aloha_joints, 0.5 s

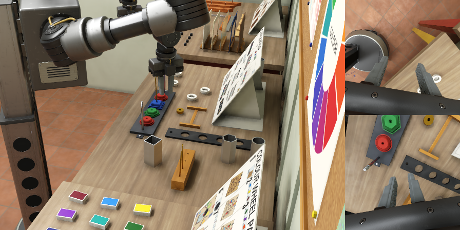R joints 113 28 -109 133 -70 9 -84, 398 -182 174, 0 1 -100, 99 14 1, 22. L joints 125 62 -122 134 -79 11 69, 380 389 182, 1 0 -100, 100 0 1, 56. Torso joints 739. Base. Camera 64 -1429 860, 24 82 -52, 96 -27 2
[2.174, 1.081, -2.124, 2.333, -1.371, 0.185, 1.199, 0.51, 1.970, 0.481, -1.901, 2.326, -1.226, 0.158, -1.471, 0.20, 0.739, 0.000, 0.000, 0.000]

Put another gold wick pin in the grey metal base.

[2.177, 1.080, -2.123, 2.334, -1.373, 0.189, 1.200, 0.51, 2.087, 0.882, -2.097, 2.359, -1.269, 0.148, -1.882, 0.20, 0.738, 0.000, 0.000, 0.000]
